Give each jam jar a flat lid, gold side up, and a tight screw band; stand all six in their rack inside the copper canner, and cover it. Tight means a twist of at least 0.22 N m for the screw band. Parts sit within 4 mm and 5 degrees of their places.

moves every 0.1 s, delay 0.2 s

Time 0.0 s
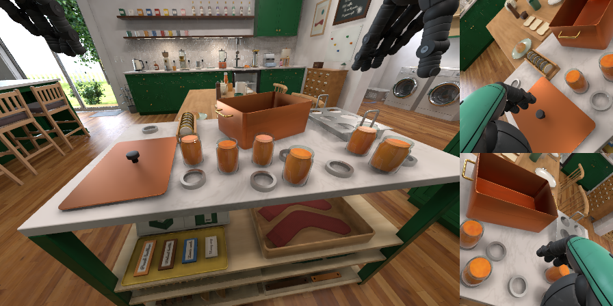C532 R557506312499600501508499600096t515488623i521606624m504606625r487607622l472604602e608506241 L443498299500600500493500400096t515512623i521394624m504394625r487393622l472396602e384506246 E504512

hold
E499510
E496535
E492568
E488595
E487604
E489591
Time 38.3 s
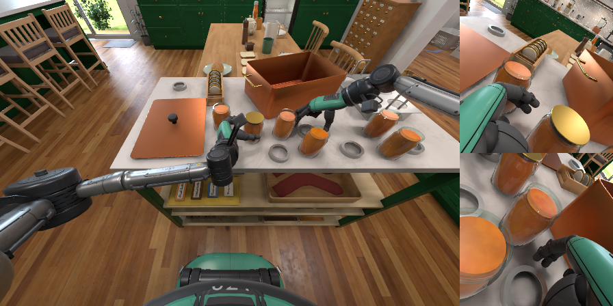C552 R573600351500600499414500551078t515501624i523594626m506593626r490540566l479540559e615544262 L514591341569544557564500423084t515503625i524404625m506404625r490460566l479461559e416576278 E500543

R500500499t500505500i500496500m500495500 L508504506t500497500i500506500m500505500
Rt500505500i500496500m500495500 Lt500497500i500506501m500505500
Rt500504500i500496500m500495500 Lt500497500i500506501m500505500
Rt500499500i500501500m500495500 Lt500497500i500505500m500505500
Rt500506500i500498500m500497499 Lt500497500m500505500
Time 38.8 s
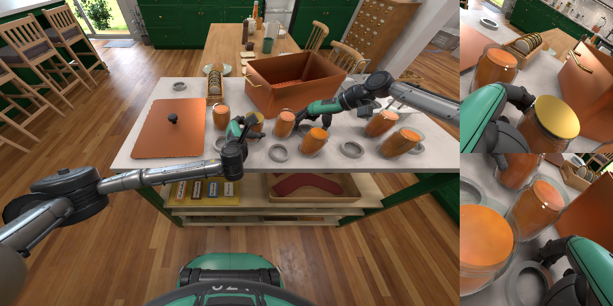C552 R573601351500600500414500551066t515507624i523588626m506588626r490540566l479540559e615544261 L519594345569544557564500423068t515497625i524415626m506413626r490460566l479461559e420576279 E500543

Rt501521499i500491500m500492499r500500498l500500498 Lt500497500i500504500m500505500
Rt502535494i499484499m500486497r500500497 Lt500497500i500505500m500505500
Rt502537493i499482499m500482497l500500497 Lt500497500i500505500m500500499
R500497500t502537492i498480498m500480496r500500497 Lt500494500i500503499m500503499
R500483500500498500500r500500497l501501498 Lt501480499i499509499m500510498r500500498l500499498
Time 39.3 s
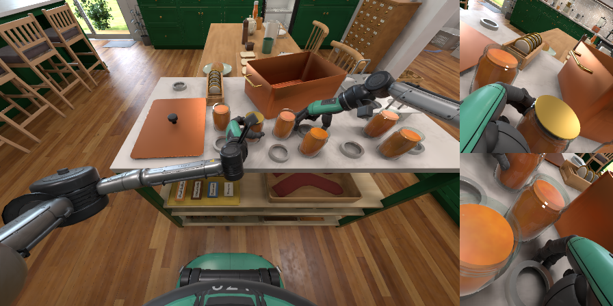C552 R573601351500600499414500551062t516510625i524587626m506587625r490540563l479540557e615544261 L518594345569544557564500423060t515494625i524420626m506417626r490460566l479461559e420576279 E500543

R500466500500495500500r500500497l501501498 Lt502467495i499515497m499517496r500500497l501500497
R500451500500486500500r500500497l500501498 Lt502464494i498517497m499518496l501500497
R498444500500477500500e489483519 Lt503464492i498520496m499520495r500500497l501500498
R492446500500470500500r500501497l500500498 Lr500500497l500500498
R485454499500467500500 Ll500500498
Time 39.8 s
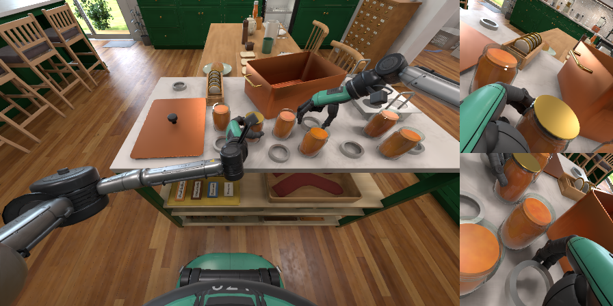C552 R573584351500600500406500534062t515510625i524587625m506586625r490540559l479541554e613539265 L519594345569544557564500423056t515491625i523421625m506419625r491460563l479461556e420576279 E500543

R473468497500465500500l500501498 Lr500500497l500500498
R462479496500465500500r499501499
R453490495499465500500 Lr499499497l500499498
R448497494499465499500e459493530
R443503493500465499500r500501499
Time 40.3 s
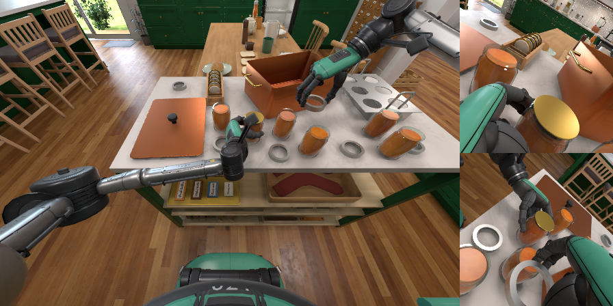C552 R561568350500600500402500480062t515510625i524587625m506586625r490542557l478542552e598535281 L519593345569544557564500423056t515491624i523421625m506419625r491460559l479461554e420576279 E500543

R441505492500466500500 Lr500499499l500499499
R442507492499468500500
R446507493500470500500
R455506494500475500500 Lt502464493r500499499l500499499
R467504496500482500500
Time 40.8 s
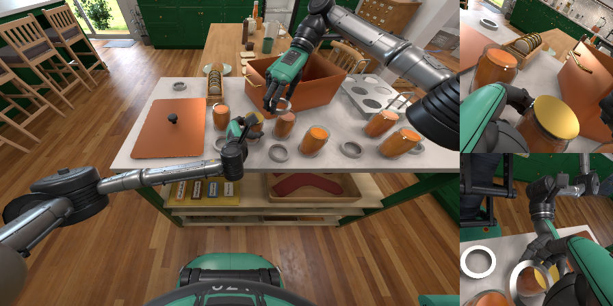C552 R532571347501600500431500428062t515510625i524587625m506586625r490542556l478542551e574534293 L519594345569544557564500423056t515491624i523421625m506419625r490458557l478459552e420576279 E500543

R482502498500490500500
hold
hold
hold
R499506499t502533493i499483499m500483497
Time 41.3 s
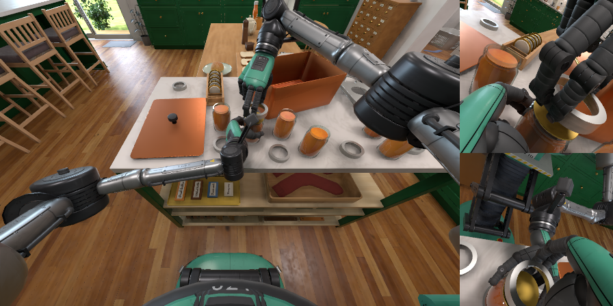C552 R520573346501600500449500414062t515510625i524587625m506586625r490542556l478542551e563534295 L519594345569544557564500423056t514491624i523422625m506419625r490458556l478458551e420576279 E500543

R498513499501500501500t502530494i499484499m500484497e505503499
R498516499t502528495i499485499m500485498
R500512499500503501500t502526496i499486499m500486498
R500508499500522500500t501525496i499487499
R500503500500542500500m500487498
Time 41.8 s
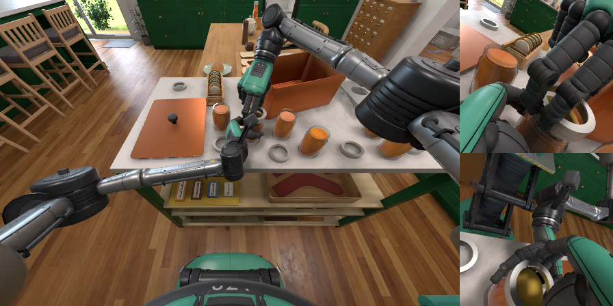C552 R519578346500600501449500414062t515510625i524587625m506586625r490542556l478542551e565536295 L519594345569544557564500423056t514491624i523422625m506419625r490458556l478458551e420577279 E500543

R501500499500553500500t501524496e559508482
R501500499500555500500t501524497i498488500m500488498
R500500500500555500500
R500500500500555501500t502523497e545496474
R500500499501555501500
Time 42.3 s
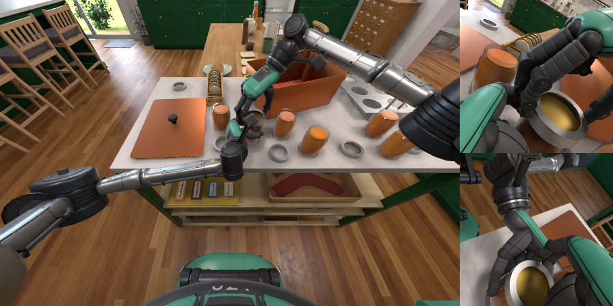C552 R520579345501600500403501475062t515509624i524587625m506586625r490542556l478542551e590539286 L518594345569544557564500423056t514491624i523421625m506419625r490458556l478458551e420576279 E500543

R500500499501553500500
R499500499500551500500
R499501500500550500500
R499501500500552500500e500497500
R499500500500554499500
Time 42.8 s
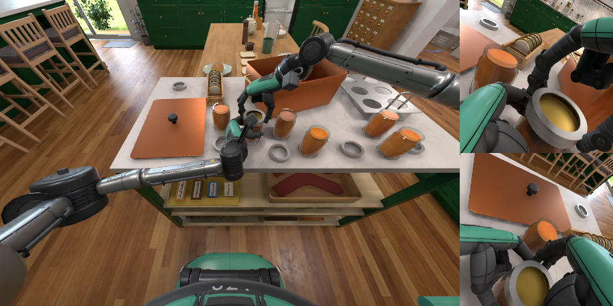C552 R520579345501600500423501564062t515509624i523587625m506586625r490542556l478542551e603534277 L518594345569544557564500423056t514491624i523421625m506419625r490458556l478458551e420576279 E500543

R499501500500555499500
R499501501500555499500
R499500501500556499500e464496525
R500500501499556499500e457491526
R500501501499556498500
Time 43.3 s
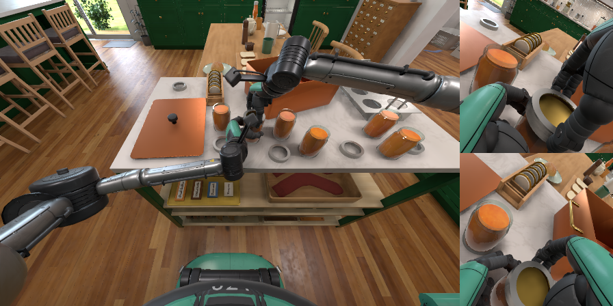C552 R519579345499600500518500598062t515508624i523586626m506586625r490542556l478542551e593533284 L518594345569544557564500423056t514491624i523421625m506419625r490458556l478458551e420576279 E500543

R500501501499555498500e450487521
R500501500499555498500e449474516
R500501500499556498500e447467511
R501501500498556499500t505524498i499490500m500490499e449470506
R501501501498555499500e451477502
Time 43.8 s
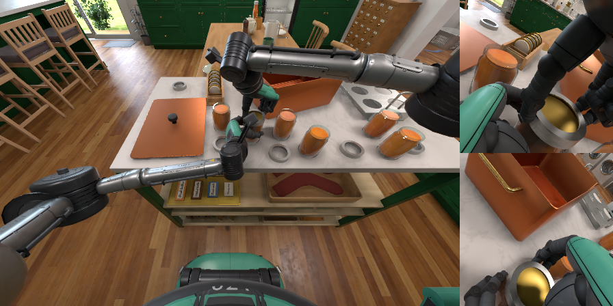C552 R519580345499600500592500540062t514508624i523586626m506585625r490542556l478542551e570523294 L519594345569544557564500423056t514491624i523421625m506419625r490458556l478458551e420576279 E500543

R501500501499540499500e464488501
R500500501500519499500
R501500500499505500500
hold
Rt504522498i500491500m500490499
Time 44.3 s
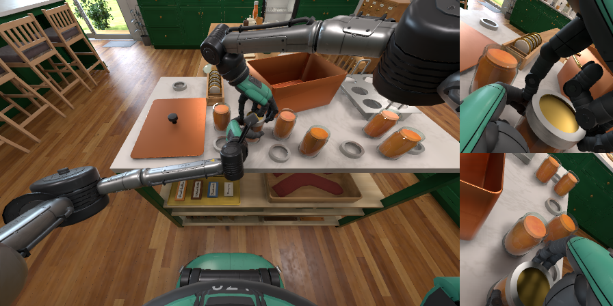C552 R519580345500600501599500485063t514508624i523586626m505586625r490542556l478542551e556517294 L519594345569544557564500423056t515491624i523421625m506419625r490458556l478458551e420576279 E500543

R500500500t502510500i500496500m500496500
Rt500499500i500501500m500501500
hold
R500499500t500499500i500502500m500502500
Rt501499500i500503500m500502500
Rt501497500i500504500m500504500
